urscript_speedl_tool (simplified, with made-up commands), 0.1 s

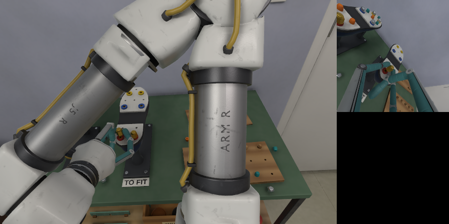R -155 397 379, 7 41 91, 92 -37 10, 36, tips 0 -16 200, -38 -22 122, -11 7 199. Base. Camera 590, -4 67 74, 100 6 0

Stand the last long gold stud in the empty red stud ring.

speedl(in_tool([0.006, 0.002, -0.008, -0.25, -0.24, 0.23]), a=5)
rq_move(208)
set_thumb([0.000, 0.000, 0.000])
set_index([0.000, 0.000, 0.000])
set_middle([0.000, 0.000, 0.000])
set_base([0.000, 0.000, 0.00])
